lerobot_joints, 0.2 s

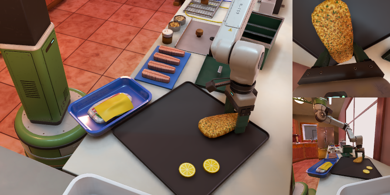R joints -7 81 129 108 120 52 47, 692 -298 871, 4 -11 -99, -31 95 -11, 70. Torso joints 563. Base. Camera 497 -942 1559, -9 72 -69, 99 12 0
{"j1.pos": -6.6, "j2.pos": 80.9, "j3.pos": 129.5, "j4.pos": 108.0, "j5.pos": 119.7, "j6.pos": 52.0, "j7.pos": 46.9, "grip.pos": 74, "t1.pos": 563.0, "forward.pos": 0.0, "left.pos": 0.0, "turn_left.pos": 0.0}

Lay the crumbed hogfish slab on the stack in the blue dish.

{"j1.pos": -5.7, "j2.pos": 81.9, "j3.pos": 131.2, "j4.pos": 108.0, "j5.pos": 119.1, "j6.pos": 49.0, "j7.pos": 55.4, "grip.pos": 72, "t1.pos": 562.6, "forward.pos": 0.1, "left.pos": 0.0, "turn_left.pos": 0.0}
